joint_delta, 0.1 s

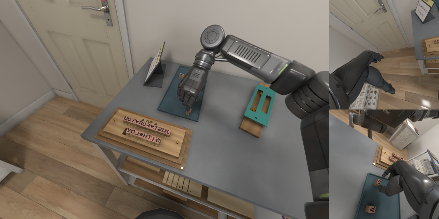R joints 107 42 -86 79 129 -100 -93, 504 -197 53, 0 0 -100, -71 70 0, 16, tips 15 25 124, 16 69 126, 6 44 74, -10 40 66, -21 39 59. L joints 25 113 33 117 111 -85 38, 385 334 276, 0 0 -100, -100 0 0, 96, tips 15 12 123, 21 -106 124, 4 -106 125, -13 -107 122, -28 -104 102. Torso joints 135. Base. Head -12 35. Camera 199 -17 404, 64 -17 -75, -20 -98 5

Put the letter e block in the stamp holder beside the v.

R494502499503496505497501t500500500i500500500m500500499r500500500l500500500 L499500500500500500500500 B500500500 E501499
